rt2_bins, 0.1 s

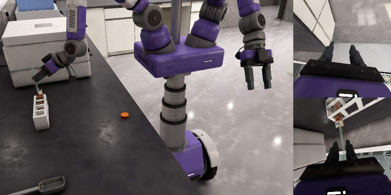R 37 -676 159, -38 -73 -57, 88 -47 0, 25. L 522 42 204, 55 -15 -82, 27 96 1, 50. Camera 1088 -599 588, -81 32 -49, 37 93 -1

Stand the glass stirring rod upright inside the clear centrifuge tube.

0 128 128 128 128 128 128 118 128 128 128 128 128 128 120
